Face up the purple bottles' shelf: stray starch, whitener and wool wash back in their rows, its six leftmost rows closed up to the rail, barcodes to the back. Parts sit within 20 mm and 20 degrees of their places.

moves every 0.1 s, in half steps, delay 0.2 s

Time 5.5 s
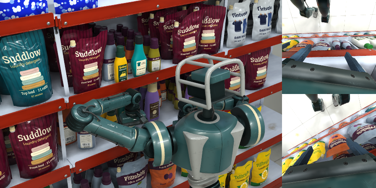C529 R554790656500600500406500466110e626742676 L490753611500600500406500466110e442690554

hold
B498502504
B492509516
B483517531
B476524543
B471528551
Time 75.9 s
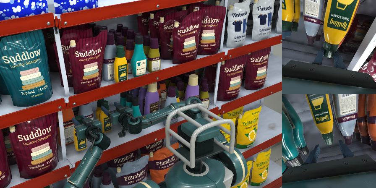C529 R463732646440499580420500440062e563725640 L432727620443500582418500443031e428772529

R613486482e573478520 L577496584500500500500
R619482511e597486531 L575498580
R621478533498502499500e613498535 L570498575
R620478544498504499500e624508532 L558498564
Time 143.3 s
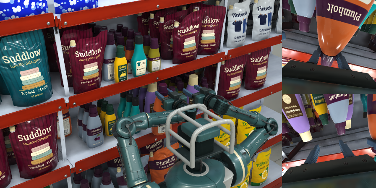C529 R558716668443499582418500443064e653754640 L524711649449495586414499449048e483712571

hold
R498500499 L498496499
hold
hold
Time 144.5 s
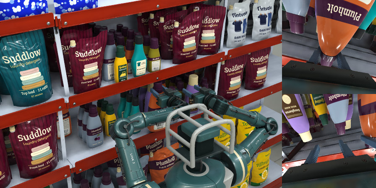C529 R558717669443500582418500443064e653754640 L516712660449494586414500449048e480716573

L496524507e494510506
L500524500e497508505
L501516498
L501506498
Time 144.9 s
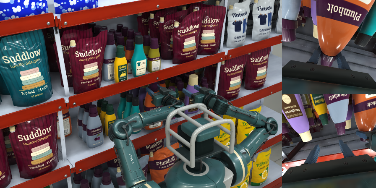C529 R558717669443500582418500443064e653754640 L514716664449494586414500449048e479719575

L501502498500500500518
hold
hold
hold
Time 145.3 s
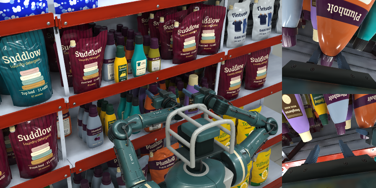C529 R558716668443499582418500443064e653754640 L514717664449494586414500449056e478719575

hold
hold
hold
hold
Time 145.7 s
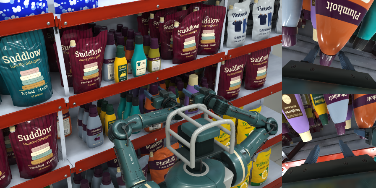C529 R558717668443499582418500443064e653754640 L514717664449494586414500449066e478719575

hold
L501502503
hold
hold
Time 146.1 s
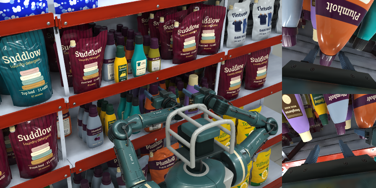C529 R558717668443500582418500443064e653754640 L514718664449494586414500449066e478719575

hold
R488504498500492500500 L510500485
R476508494498482499500 L519500469
R465514490498470499500 L521498454
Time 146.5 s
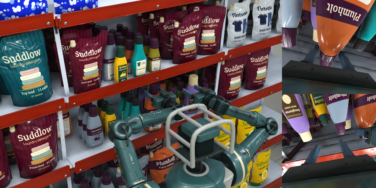C529 R557717668441500581419500441064e653754640 L514718663449494586414500449066e479719575

R458516486500464500500 L510498444e495482481
R464516487500470500500 L479500434500496500500e470482467
R475510491500480500500 L446500424e442490452
R489504496 L414500420501496498500e418500438
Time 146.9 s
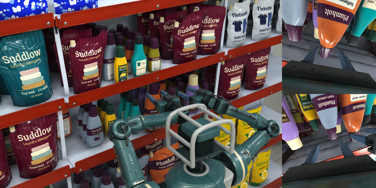C529 R549720666425500566434500425064e655758639 L516718652449494586414500449066e476716571

L395500421498494499500e406508425
L387500424498492499500e405516415
L385500423e410524402
L386500421500494500500e414534395
